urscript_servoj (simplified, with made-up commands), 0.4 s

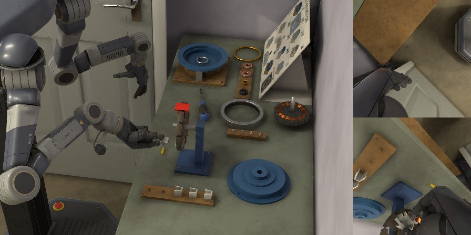R joints 75 52 -124 131 3 -55 -103, 431 -107 933, 98 19 -5, -11 34 -94, 6, tips 16 32 125, 15 62 126, 7 44 67, -10 41 59, -22 41 53. L joints -42 -16 75 102 4 -101 -40, 188 423 743, -71 19 -68, -69 1 73, 96, tips 15 12 123, 21 -106 124, 4 -106 125, -12 -107 122, -28 -104 102. Torso joints 574. Base. Camera 719 -1451 2082, -14 78 -61, 99 17 0
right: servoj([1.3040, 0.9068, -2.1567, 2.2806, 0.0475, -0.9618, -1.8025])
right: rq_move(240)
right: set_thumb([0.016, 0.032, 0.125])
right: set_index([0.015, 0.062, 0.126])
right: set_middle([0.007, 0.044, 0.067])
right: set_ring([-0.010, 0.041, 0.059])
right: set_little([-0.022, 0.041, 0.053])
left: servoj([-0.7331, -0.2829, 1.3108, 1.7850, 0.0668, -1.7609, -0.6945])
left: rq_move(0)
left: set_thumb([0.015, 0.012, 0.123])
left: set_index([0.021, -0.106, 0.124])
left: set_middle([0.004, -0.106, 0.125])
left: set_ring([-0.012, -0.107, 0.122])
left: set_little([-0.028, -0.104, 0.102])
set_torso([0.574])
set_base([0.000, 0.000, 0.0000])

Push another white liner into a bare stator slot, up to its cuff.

right: servoj([1.2688, 0.9350, -2.1595, 2.2322, -0.0299, -0.8888, -1.8446])
right: rq_move(255)
right: set_thumb([0.016, 0.038, 0.123])
right: set_index([0.016, 0.056, 0.124])
right: set_ring([-0.010, 0.041, 0.060])
right: set_little([-0.021, 0.040, 0.054])
left: servoj([-0.7301, -0.2843, 1.3081, 1.7862, 0.0682, -1.7603, -0.6942])
